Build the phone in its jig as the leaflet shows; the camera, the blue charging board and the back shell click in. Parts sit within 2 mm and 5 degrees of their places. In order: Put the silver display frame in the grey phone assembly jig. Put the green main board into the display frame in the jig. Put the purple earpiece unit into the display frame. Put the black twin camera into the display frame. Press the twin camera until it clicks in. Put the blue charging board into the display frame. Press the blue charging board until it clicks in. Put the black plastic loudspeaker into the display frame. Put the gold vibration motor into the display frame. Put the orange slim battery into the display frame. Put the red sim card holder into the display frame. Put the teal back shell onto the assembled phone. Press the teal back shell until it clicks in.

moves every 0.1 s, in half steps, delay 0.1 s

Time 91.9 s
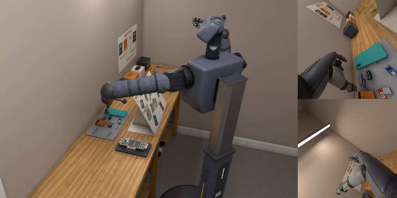C530 R589624738401489509510495599096t515488623i521606624m504606625r487607622l472604602e654709695 L444760667473596511514515402059t515504625i515403626m506457574r490460566l478462559e465674572

L509530486480440470500e503504536
L517526484481448472500e502502534
L519520483482454478500e503500528
L519514485483462481500e503498528
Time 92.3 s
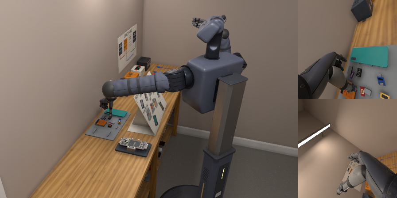C530 R589624738401489509510495599096t515488623i521606624m504606625r487607622l472604602e654709695 L447767663496599490554494416059t515504625i515403626m506457574r490460566l478462559e466675579

L520510487486472485500
L514508490489480488500
L511506493492486494500
L505502497495492497500
